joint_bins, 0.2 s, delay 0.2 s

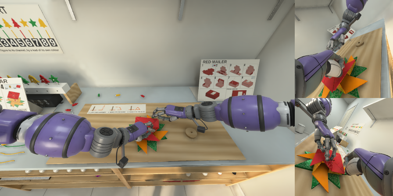R joints 115 52 -122 101 1 15 75, 497 -85 68, 11 40 -91, 39 83 41, 13, tips 27 78 95, 23 106 124, 6 107 125, -10 41 66. L joints 107 46 -120 129 1 -40 86, 410 14 48, 15 -23 -96, -70 67 -27, 14, tips 27 -78 96, 25 -105 124, 4 -110 124, -10 -40 66. Torso joints 422. Base. Head 0 41. Camera 173 0 512, 76 0 -65, 0 -100 0

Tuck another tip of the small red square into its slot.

100 130 153 121 132 122 125 34 128 128 128 128 128 128 128 128 128 128 128 128 128 127 128 128 128 128 128 31 128 128 128 127 129 129 128 128 128 128 128 128 128 128 128 128 128 128
